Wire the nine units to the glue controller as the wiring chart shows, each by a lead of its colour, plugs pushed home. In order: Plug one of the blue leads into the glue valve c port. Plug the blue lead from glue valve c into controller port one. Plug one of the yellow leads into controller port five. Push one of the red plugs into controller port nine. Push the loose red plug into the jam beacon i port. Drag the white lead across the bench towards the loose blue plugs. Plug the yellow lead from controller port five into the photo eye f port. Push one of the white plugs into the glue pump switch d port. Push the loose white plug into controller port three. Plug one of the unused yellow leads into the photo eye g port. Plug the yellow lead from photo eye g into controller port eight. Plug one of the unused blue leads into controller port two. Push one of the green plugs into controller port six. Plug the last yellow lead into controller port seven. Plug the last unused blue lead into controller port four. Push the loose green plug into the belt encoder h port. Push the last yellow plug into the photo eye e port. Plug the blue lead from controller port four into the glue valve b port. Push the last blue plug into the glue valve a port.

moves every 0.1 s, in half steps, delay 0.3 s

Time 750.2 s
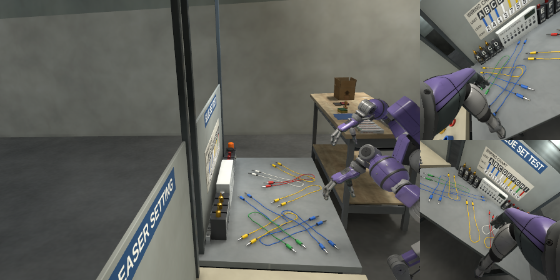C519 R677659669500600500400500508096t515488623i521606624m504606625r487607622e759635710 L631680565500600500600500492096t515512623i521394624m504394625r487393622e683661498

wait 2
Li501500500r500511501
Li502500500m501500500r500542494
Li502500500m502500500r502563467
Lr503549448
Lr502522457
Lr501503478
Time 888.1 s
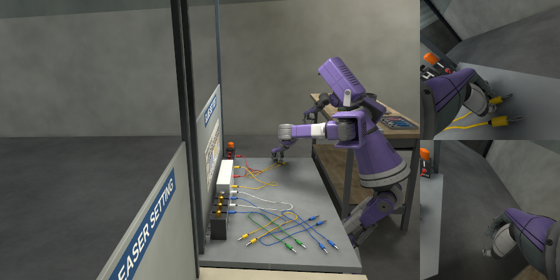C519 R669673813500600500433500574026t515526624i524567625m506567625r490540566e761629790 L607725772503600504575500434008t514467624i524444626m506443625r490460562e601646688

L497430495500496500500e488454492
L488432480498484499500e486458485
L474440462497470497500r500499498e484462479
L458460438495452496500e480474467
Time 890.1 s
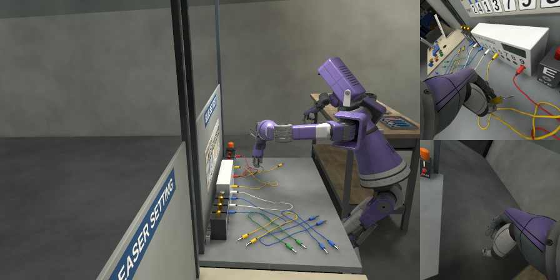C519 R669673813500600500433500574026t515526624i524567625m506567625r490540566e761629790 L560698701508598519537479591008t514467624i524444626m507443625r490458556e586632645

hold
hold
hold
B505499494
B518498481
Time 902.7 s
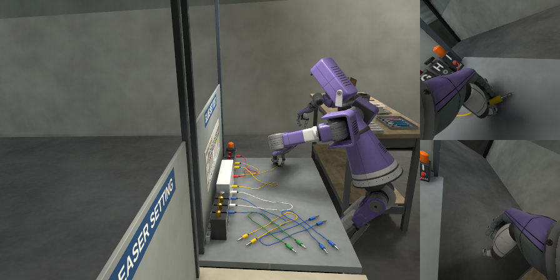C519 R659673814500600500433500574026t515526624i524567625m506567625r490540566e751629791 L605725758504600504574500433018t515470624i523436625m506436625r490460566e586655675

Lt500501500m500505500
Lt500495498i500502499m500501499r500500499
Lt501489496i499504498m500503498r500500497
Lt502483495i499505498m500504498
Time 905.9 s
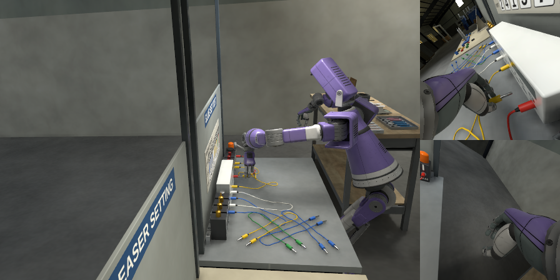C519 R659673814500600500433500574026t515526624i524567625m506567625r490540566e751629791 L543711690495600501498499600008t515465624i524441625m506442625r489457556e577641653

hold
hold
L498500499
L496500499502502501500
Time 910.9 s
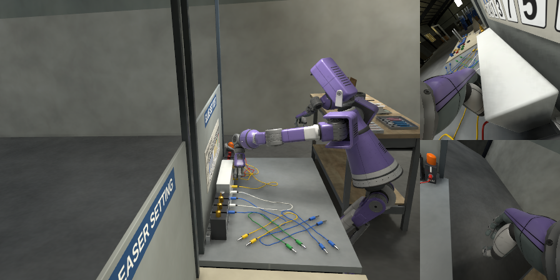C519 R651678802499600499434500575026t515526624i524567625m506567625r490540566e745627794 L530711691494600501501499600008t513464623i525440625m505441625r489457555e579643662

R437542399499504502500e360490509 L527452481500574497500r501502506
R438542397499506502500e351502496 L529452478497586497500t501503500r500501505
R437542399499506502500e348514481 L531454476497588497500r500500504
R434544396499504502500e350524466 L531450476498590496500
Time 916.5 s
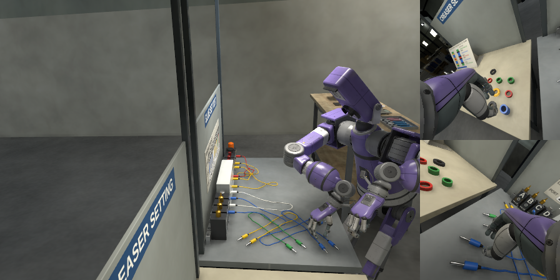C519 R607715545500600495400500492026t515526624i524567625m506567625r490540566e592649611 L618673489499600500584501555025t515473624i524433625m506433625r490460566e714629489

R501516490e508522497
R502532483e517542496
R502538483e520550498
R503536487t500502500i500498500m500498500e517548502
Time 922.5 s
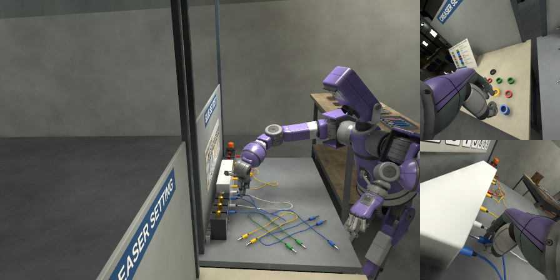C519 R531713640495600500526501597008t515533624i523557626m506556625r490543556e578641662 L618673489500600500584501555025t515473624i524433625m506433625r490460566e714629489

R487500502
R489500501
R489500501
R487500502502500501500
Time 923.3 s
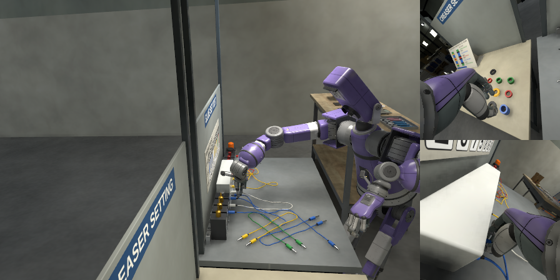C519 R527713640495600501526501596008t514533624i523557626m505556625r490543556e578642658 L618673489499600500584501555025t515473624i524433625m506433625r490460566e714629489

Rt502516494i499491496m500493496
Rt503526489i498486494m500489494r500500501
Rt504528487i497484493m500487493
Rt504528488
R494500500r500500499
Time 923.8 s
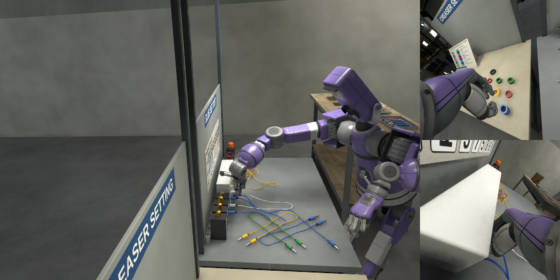C519 R526714640495600501526500596008t514534624i524557625m505556625r490543556e578642657 L618673489499600500584501555025t515473624i524433625m506433625r490460566e714629489

R489500501
R487498500
R484498500
R482498500
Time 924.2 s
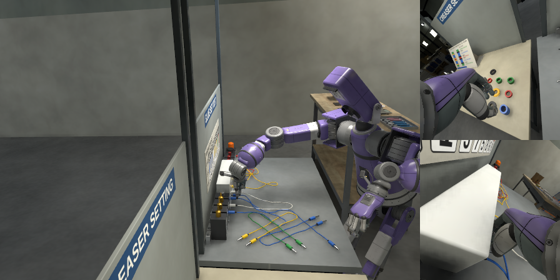C519 R526714640495600501526500596007t515535624i524557625m507556625r490543556e578642657 L618673489499600500584501555025t515473624i524433625m506433625r490460566e714629489

R477498499
R476498500
R479498500
R480498499
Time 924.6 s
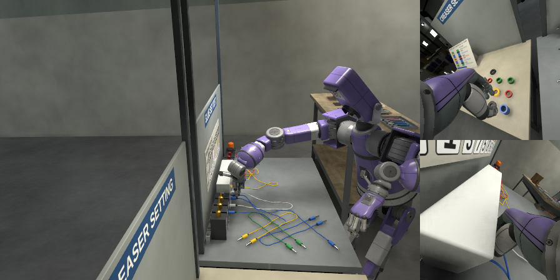C519 R525713640495600501527500596007t514535624i524557625m506557625r490543556e578643655 L619673489499600500584501555025t515473624i524433625m506433625r490460566e714629489

R480498499
R477498499
hold
R482498500
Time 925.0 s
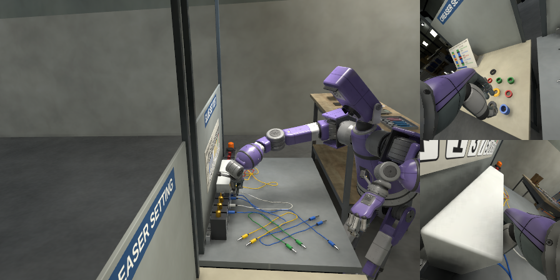C519 R523714641496600501527500596007t514535623i524557625m506557625r490543556e578643652 L619673489499600500584501555025t515473624i524433625m506433625r490460566e714629489

R484498500
R490498499
R493498499
R494498500
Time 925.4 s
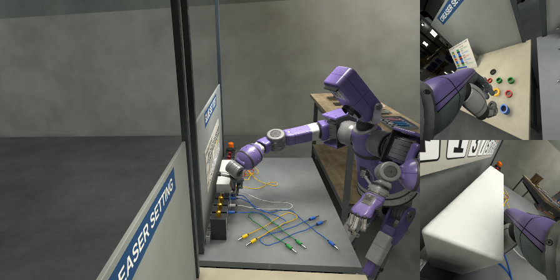C519 R523714641496600501527500596007t513535623i524557625m506557625r490543556e578644651 L619673489499600500584501555025t515473624i524433625m506433625r490460566e714629489

R493498499
hold
R493498499
hold
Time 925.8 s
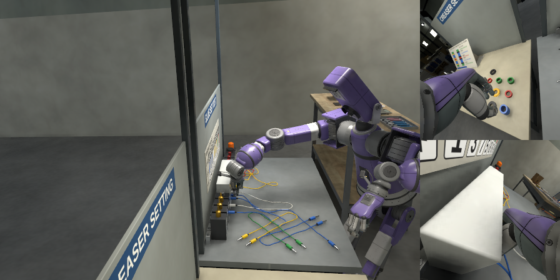C519 R523714641495600501527500596007t514535624i524557625m507557625r490543556e578643654 L618673489499600500584501555025t515473624i524433625m506433625r490460566e714629489

Rt503525490i497485495m499487494
Rt501512496i499493498m499494497
R493496499t500499500i500500499m500501500
R496492499t500499500i500501500
R501484498t500498500i500501500m501501500
R513472490500494500500t500498500i500502500m500501499
R528464479500486500500t500499500i500501499m500500499e498464530
R541466459500470500500t501494500i499507500m500507500r500498504
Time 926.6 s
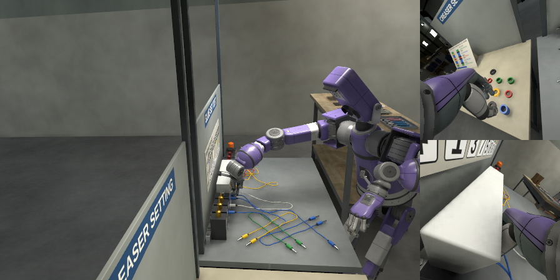C519 R523713641495600501526500596010t514534624i524559626m506560626r490543556e578643654 L618673489500600500584501555025t515473624i524433625m506433625r490460566e714629489

R552480439500456500500i499507500m500507500r500497506
R559492419501440498500r500498508
R565498403501430498500t500498501
R570502394500424497500r500500504e497484476
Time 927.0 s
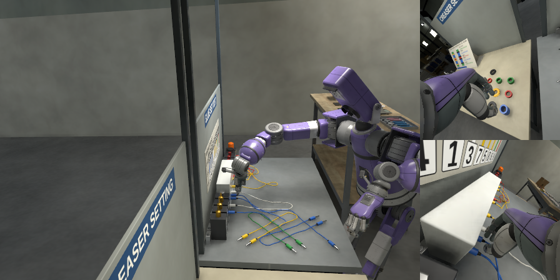C519 R528706635494600500514501599015t514531624i524561625m507561625r490542556e578636660 L618673489500600500584501555025t515473624i524433625m506433625r490460566e714629489

R570502394498424499500e498482469
R570502394500422500500e499488465
R568500393500422500500r500500501e500490457
R567504397500424497500e501492456
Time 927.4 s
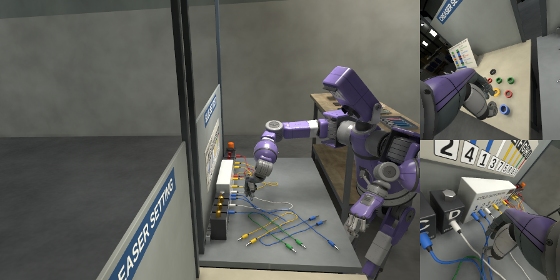C519 R542705615495600498464500593025t515527624i523567625m507567625r490540564e577633658 L618673489500600500584500555025t515473624i524433625m506433625r490460566e713629489

R570502394498422499500e503492450
R568500395500424500500e505494451
R570500394500422500500e506494450
R566504396498426499500e508496451
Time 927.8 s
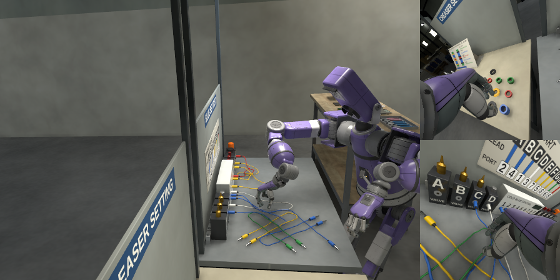C519 R557706592497600496418500557025t515527625i523567625m507567625r490540566e577631649 L618673489500600500584500555025t515473624i524433625m506433625r490460566e714629489

R563506399498428499500e509498452
R552512418498440499500e508504462
R541522437498454499500e508512470
R523530461497472500500
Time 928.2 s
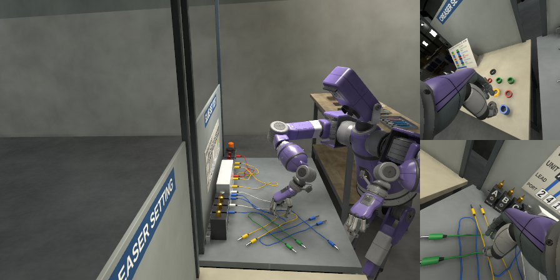C519 R573706569500600495400500503025t515527625i523567625m507567625r490540566e579630637 L618673489500600500584500555025t515473624i524433625m506433625r490460566e713629489

R508534481497486500500
R501528496
R500520500
hold
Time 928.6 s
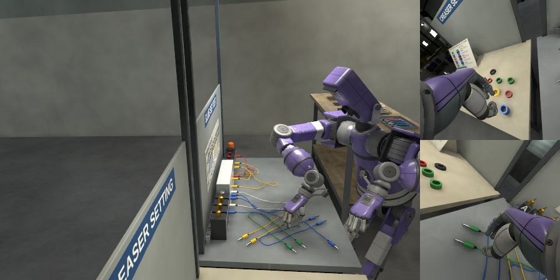C519 R582711555501600495405500467025t515527625i523567625m507567625r490540566e581632630 L618673489500600500584501555025t515473624i524433625m506433625r490460566e713630489

R500504500
hold
hold
R503516490
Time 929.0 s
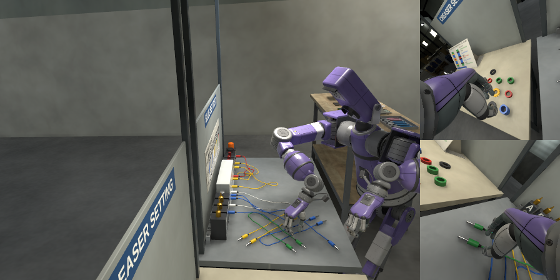C519 R582715554502600495406500466025t515527625i523567625m507567625r490540566e581635629 L618673489500600500584501555025t515473624i524433625m506433625r490460566e714630489

R508532481501502498500
R508538481
R506536487t500504500i500497500m500498501
R502526494t500506500i500495500m500496501
R501516498t500506500i500495500m500495500
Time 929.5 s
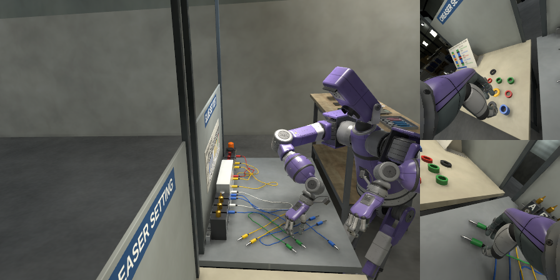C519 R583719552502600495406500466025t515527625i523567625m507567625r490540566e582638627 L618673489500600500584501555025t515473624i524433625m506433625r490460566e714630489

R502508501t500506500i500495500m500494500
R500506500t500505500i500495500m500494500
Rt500506500i500494500m500495500
Rt500503499i500499499m500499499
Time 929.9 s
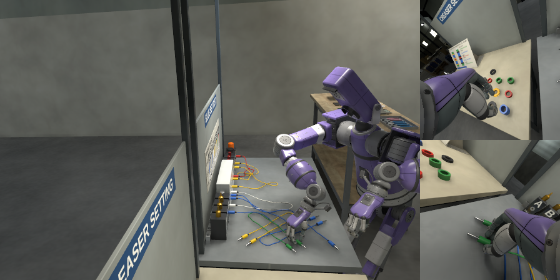C519 R584724550502600495406500467016t515532625i523563626m507563626r490540566e583643624 L618673489500600500584501555025t515473624i524433625m506433625r490460566e714630489

R502504501t501509497i500497498m500498498r500500499
Rt502514495i499495498m499495498r500500497
Rt502516494i499493497m499493497
Ri498492498r500500497
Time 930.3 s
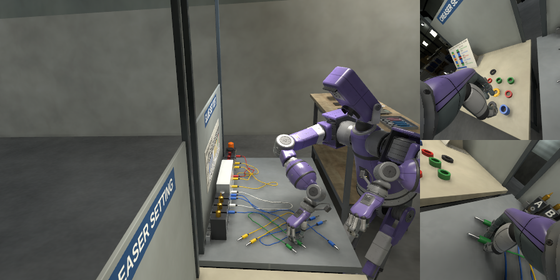C519 R584725550502600495406500467010t515534626i524559626m507559626r490540566e583643624 L618673489500600500584501555025t515473624i524433625m506433625r490460566e714630489

Rt502514495r500500497
hold
R500500500i499492497r500500497
R500490500
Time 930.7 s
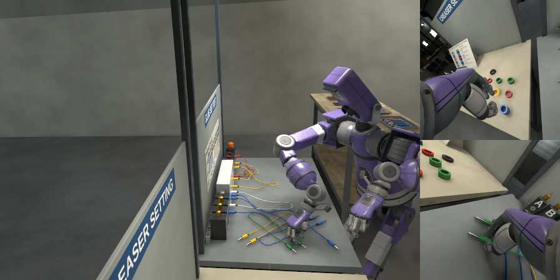C519 R584725550502600495406500467008t515536624i524560625m506559625r490540563e583643624 L618673489500600500584500555025t515473624i524433625m506433625r490460566e714630489

R500474500r500501497
R499448502
R498430506500502500500
R493428523500512500500r500501498e490454521
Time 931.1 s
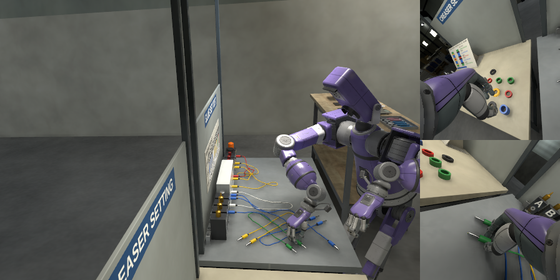C519 R584724550502600495406500467008t515536624i524559625m506559625r490540559e583643625 L618673489500600500584500555025t515473624i524433625m506433625r490460566e714630489

R486442544500524500500e489460528
R474466573500538500500e488478542
R467486600501550498500e486492556
R461496617503560500500e486500569
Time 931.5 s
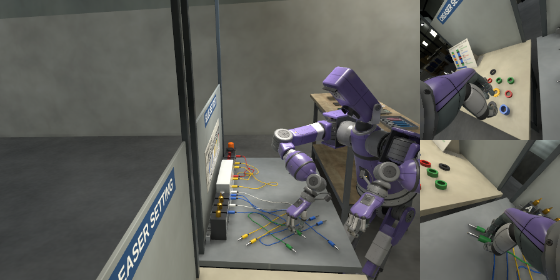C519 R583711552502600495404500470008t515536624i524559625m506559625r490542557e581635628 L618673489499600500584501555025t515473624i524433625m506433625r490460566e714629489

R460500624503564500500e490506570
R459502625503566500500e492506577
R459502628503566500500e496504578
R457502627502564501500e501502582
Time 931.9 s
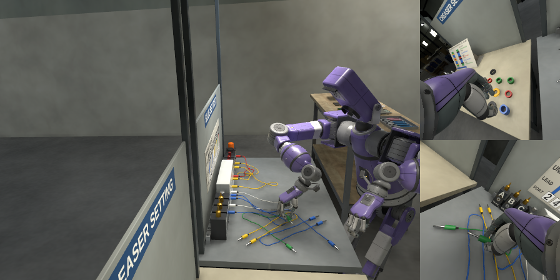C519 R576706572500600494400500506008t515536624i524559625m506559625r490542556e578632640 L618673489500600500584500555025t515473624i524433625m506433625r490460566e714629489

R456500631502568501500e505502589
R459502628501566498500e512506581
R458502630501568498500e516502582
R456500628503566500500e520500581
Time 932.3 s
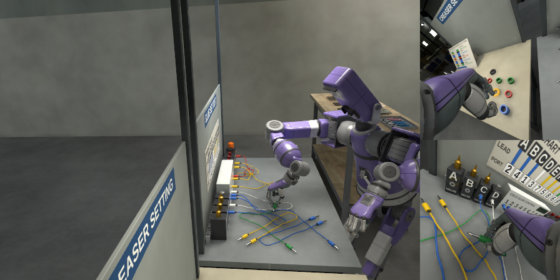C519 R567706600497600495415500552008t515536624i524559625m506559625r490542556e577633658 L618673489499600500584500555025t515473624i524433625m506433625r490460566e714629489

R456500628503566500500e524502576
R456500628502566501500e527502570
R459502628500566500500e528500563
R459502625501564498500
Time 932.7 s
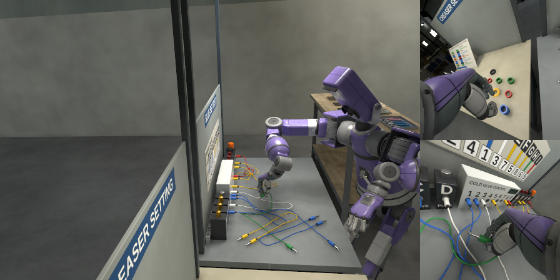C519 R558706628496600497450501586008t515536624i524559625m506559625r490542556e581633676 L618673489500600500584500555025t515473624i524433625m506433625r490460566e714629489

R458502614502558501500
R461510595502548501500
R464518572500536500500
R468524544502522501500
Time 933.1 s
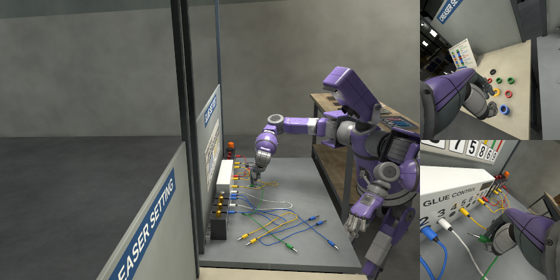C519 R549706656496600499498501600008t515536624i524559625m506559625r490542556e587634690 L618673489499600500584501555025t515473624i524433625m506433625r490460566e714629489

R473528519
R479524506502502501500
R490514502e493500489
R496506499
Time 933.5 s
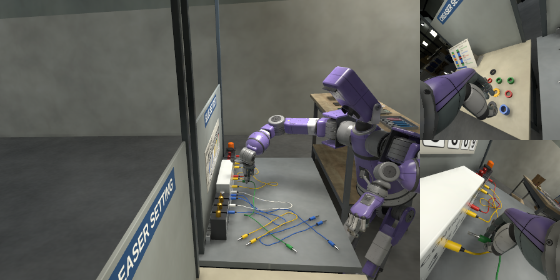C519 R541710672496600500526501597008t515536624i524560625m506559625r490542556e588636693 L618673489499600500584501555025t515473624i524433625m506433625r490460566e714629489

R498500499
hold
hold
hold
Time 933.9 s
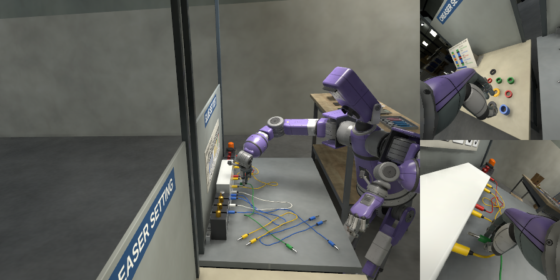C519 R538714673495600501527500596008t515536624i524560625m506559625r490542556e587637690 L618673489500600500584500555025t515473624i524433625m506433625r490460566e713630489

hold
hold
hold
R497500500
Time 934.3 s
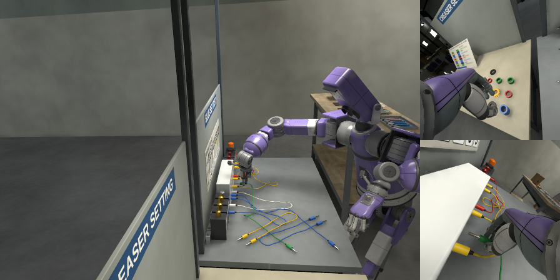C519 R538713673495600501527500596008t515536624i524560625m506559625r490542556e587637690 L618673489500600500584501555025t515473624i524433625m506433625r490460566e714630489

R493500499500498500500
R491502498
R491502498500498500500
R492500501
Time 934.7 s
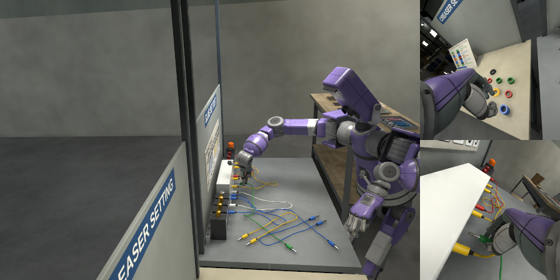C519 R538713673495600501527500596008t515536624i524560625m506559625r490542556e587637690 L618673489500600500584501555025t515473624i524433625m506433625r490460566e714630489

R490500502500498500500
R489500501
R489500501
R489500501
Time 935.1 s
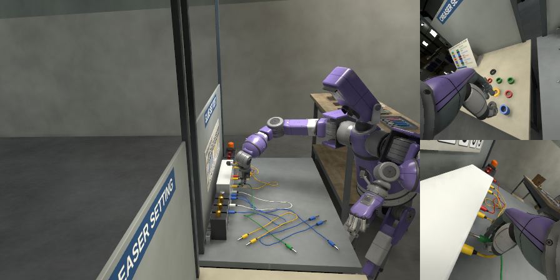C519 R536714673495600501525500597008t515536624i524560625m506559625r490542556e586637689 L618673489500600500584500555025t515473624i524433625m506433625r490460566e714630489

R489500501
R489500501
R490500502
R489500501
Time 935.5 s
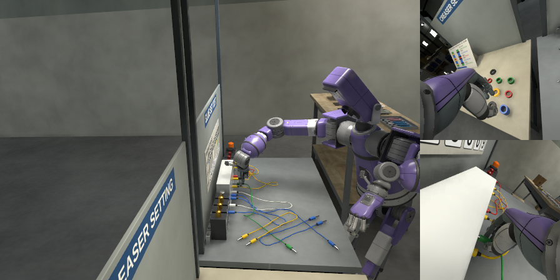C519 R533714673495600501525500597008t515536624i524560625m506559625r490542556e585638687 L618673489500600500584501555025t515473624i524433625m506433625r490460566e714630489

R486500501
R489500501500500503500
R494500500
hold
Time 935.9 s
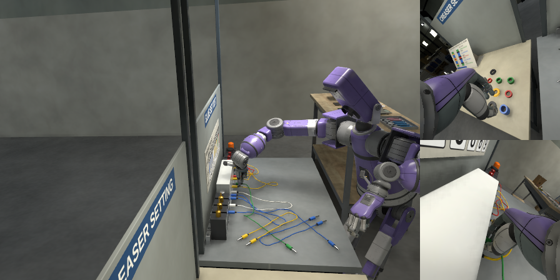C519 R532714673496600501525500597008t514536624i524560625m506559625r490542556e585638686 L618673489499600500584501555025t515473624i524433625m506433625r490460566e714630489

hold
Rt502519493i498490497m500491497r500501500
Rt504529487i497485494m500487494
Rt504530486i497484494m499486493
R494500500
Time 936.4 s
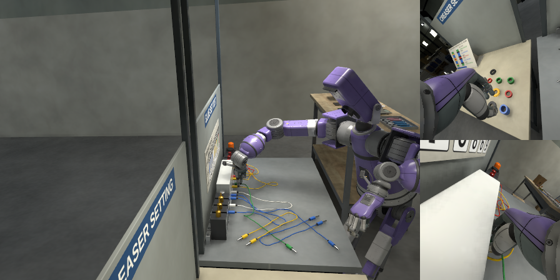C519 R530714673495600501525500597008t515536624i524560625m506559625r490542556e584638685 L618673489499600500584501555025t515473624i524433625m506433625r490460566e714630489

Rm499486493
R492498501
R487498500
R483498498
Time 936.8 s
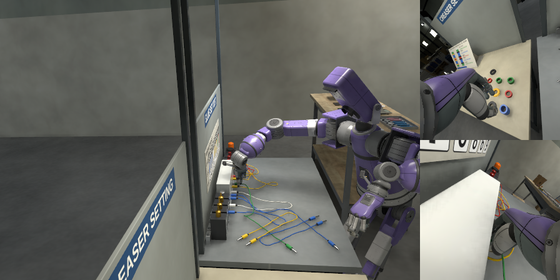C519 R530714673495600501525500597007t514537624i524559625m505558625r490543556e584638685 L618673489499600500584501555025t515473624i524433625m506433625r490460566e714630489

R480498499
R477498499
R479500500
R480500499
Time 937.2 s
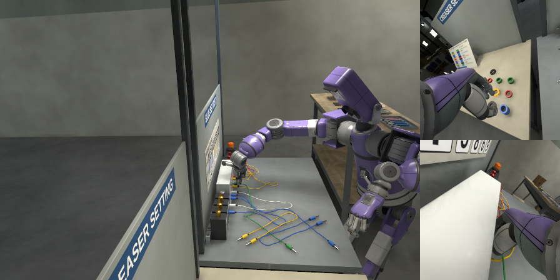C519 R529714673496600501525500597007t514537624i524560626m506559625r490543556e584639684 L619673489499600500584501555025t515473624i524433625m506433625r490460566e714630489

R480498499
R480498499
R480498499
hold
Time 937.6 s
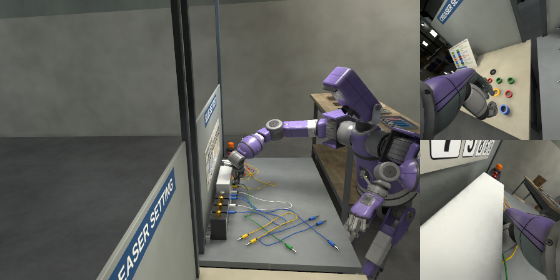C519 R527714674496600501525500597007t514537624i524560626m506559625r490543556e583639682 L618673489499600500584501555025t515473624i524433625m506433625r490460566e713630489

R483498498
R489498498
R493500499
R496500499
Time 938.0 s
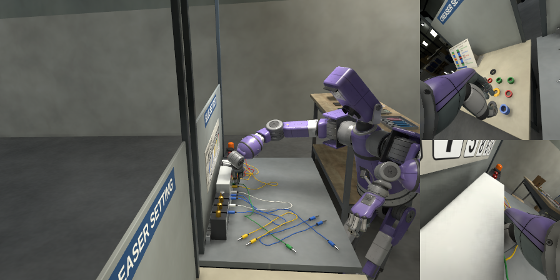C519 R527714674496600502526499597007t513538624i523560626m506559625r490543556e583640681 L619673489499600500584501555025t515473624i524433625m506433625r490460566e714630489

R496500499
hold
hold
R494498498t502516494i499491497m500492496
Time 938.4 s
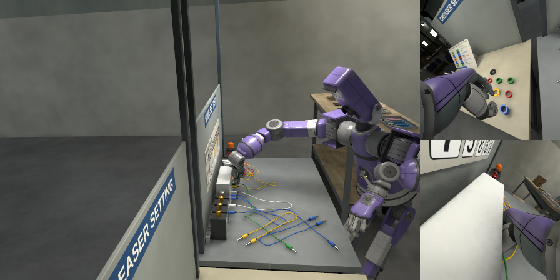C519 R527714674495600501525500597007t514537624i524560626m506559625r490543556e583639683 L618673489499600500584501555025t515473624i524433625m506433625r490460566e714630489

R496496499t499500500i500499500m500499500
R498490499t500499500i500501500m500501500
R504480495t500499500i499502500m500501500
R513468485500498500500t500498499m500502499
R520462470500494500500t500498500i500501500m500501500r500500501e502472507
R524470444500490500500t501493500i500505499m500506500r500498505e497478495
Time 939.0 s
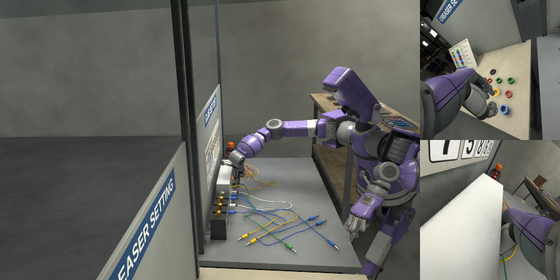C519 R527712674495600501525500597010t514536624i524561626m506560626r490543556e583639683 L618673489500600500584500555025t515473624i524433625m506433625r490460566e714630489

R525480419500486500500t501492501m500506500r500499505e490490478
R524494395500482497500i500504500r500499505e482500456
R523498380500478497500r500499505e478500439
R526502375500478500500r500499504e479502429
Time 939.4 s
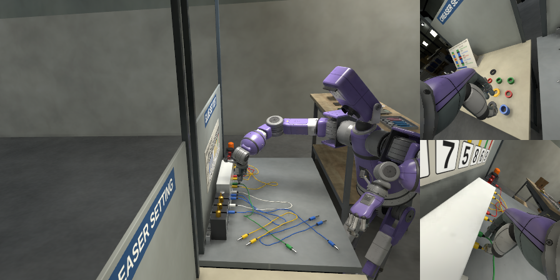C519 R532706664494600501520500598018t514531624i523564625m506564625r490542559e584634684 L618673489500600500584500555025t515473624i524433625m506433625r490460566e714629489

R526500377500478500500r500499503e483504428
R524500376498478499500e485504419
R524502376498478499500e489506412
R524500373500478500500e496506407
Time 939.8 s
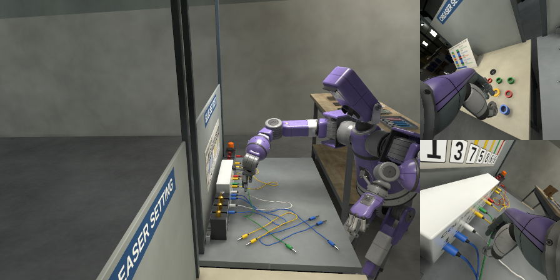C519 R537705638494600500503500600025t514527624i523567626m506567625r490541565e580634672 L618673489500600500584501555025t515473624i524433625m506433625r490460566e714629489

R527500373500476500500e501508401
R527500373500476500500e508508399
R524500376500478500500e516506398
R521500389500480500500e521506408
